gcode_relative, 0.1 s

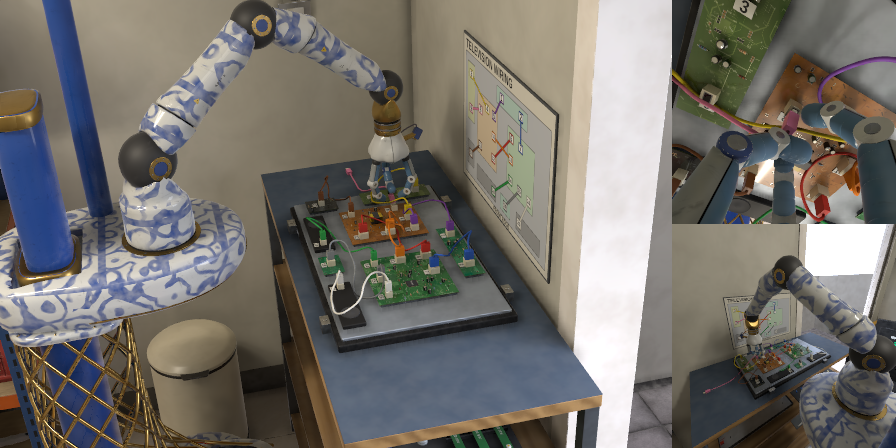R 576 131 77, 0 0 -100, -3 -100 0, 26, tips 0 14 127, 21 12 147, -21 12 147. Base. Camera 104 -1693 1053, 16 86 -49, 97 -22 -6

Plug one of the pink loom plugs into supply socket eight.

G91 G1 X-0.1 Y0.1 Z-2.4 A0.0 B0.0 C0.0 S27.0
